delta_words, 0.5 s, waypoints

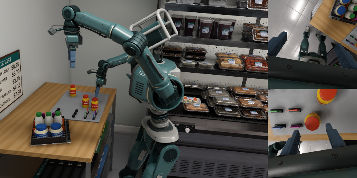R -207 712 1784, -20 98 -2, -12 0 99, 59. L -253 330 1191, 0 100 0, -28 0 96, 110. Base. Camera 850, 3 35 94, 100 -7 0

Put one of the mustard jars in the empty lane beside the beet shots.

R left 8 down 31 near 1 tipaway 0 L right 0 B500500500
